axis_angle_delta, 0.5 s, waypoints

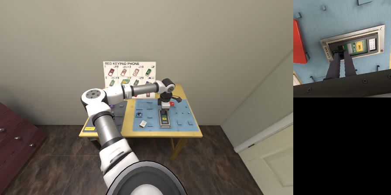R 693 -116 41, 0 0 -100, -100 1 0, 11. Base. Head 0 43. Camera 253 0 586, 73 0 -68, 0 -100 0

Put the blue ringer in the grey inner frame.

position: 0.0 0.1 -0.5; gripper: 1.0
base: 0.0 0.0 0.0
